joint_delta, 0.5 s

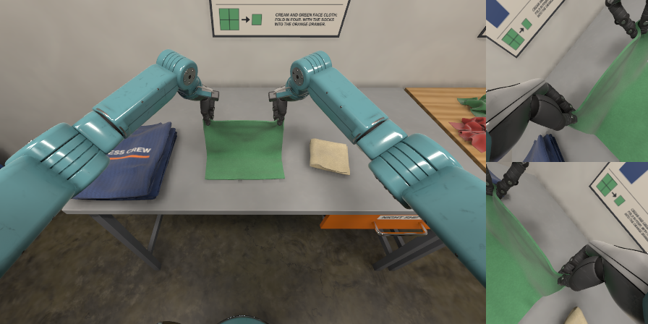R joints 72 9 -47 52 37 -71 18, 677 -115 985, -6 -1 -100, 98 21 -6, 0, tips 15 40 125, 22 50 126, 4 49 125. L joints 76 11 -58 52 45 -68 22, 677 112 986, -6 1 -100, -98 21 6, 0, tips 17 -39 124, 21 -49 125, 4 -47 125. Torso joints 345. Base. Head 0 49. Camera 133 0 1398, 66 0 -75, 0 -100 0

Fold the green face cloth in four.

R439538480571463579543500t506540477i496472485m502486492 L442547469592446581573500t504461478i496528484m502514492 B500500500
